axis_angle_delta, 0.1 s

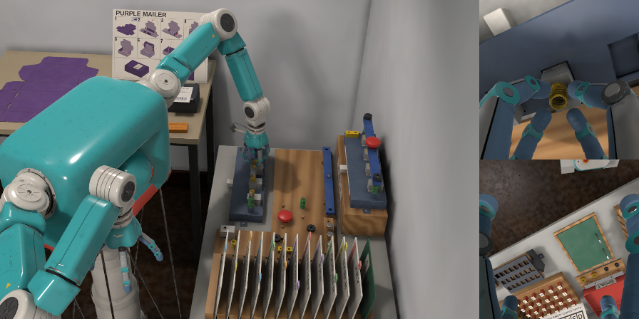R 282 -248 401, 0 0 -100, 79 62 0, 126, tips 0 -73 123, 72 0 123, 0 72 123, -72 0 123. L 208 567 79, 0 0 -100, -71 71 0, 26, tips 0 20 123, 19 0 123, 0 -20 123, -19 0 123. Base. Camera 896 -935 1388, -35 70 -62, 89 45 1

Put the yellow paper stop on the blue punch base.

right position: 0.0 0.0 0.0
left position: 0.4 -0.5 2.5; rotation: -0.01 0.04 1.00 0.7; gripper: 2.9; thumb: 0.0 0.3 0.0; index: 0.3 0.0 0.0; middle: 0.0 -0.3 0.0; ring: -0.3 0.0 0.0
base: 0.0 0.0 0.0
